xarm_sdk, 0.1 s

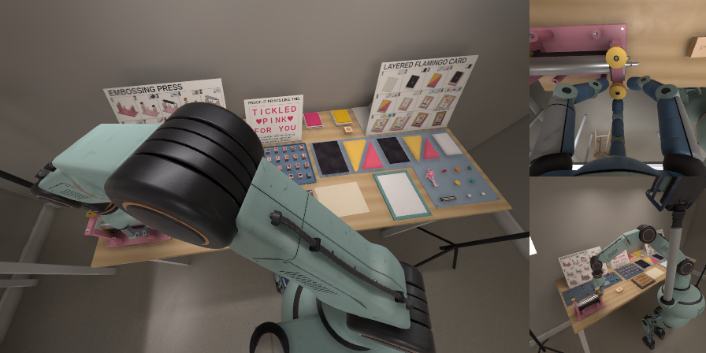R 235 538 134, -1 0 -100, -53 -85 0, 31, tips 0 -23 146, 21 12 147, -21 12 147. Base. Camera 37 201 694, 47 -7 -88, -14 -99 0
arm.set_servo_cartesian([235.3, 538.1, 134.3, 179.8, 0.4, -32.1])
arm.set_gripper_position(187)
arm.move_thumb(0.0, -23.2, 146.2)
arm.move_index(20.8, 11.8, 147.0)
arm.move_middle(-20.6, 12.1, 146.9)
base.move(0.0, 0.0, 0.0)

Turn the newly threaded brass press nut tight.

arm.set_servo_cartesian([235.3, 538.3, 134.9, 179.9, 0.4, -32.5])
arm.set_gripper_position(125)
arm.move_thumb(0.0, -16.2, 147.2)
arm.move_index(15.8, 8.8, 147.0)
arm.move_middle(-15.6, 9.1, 146.9)
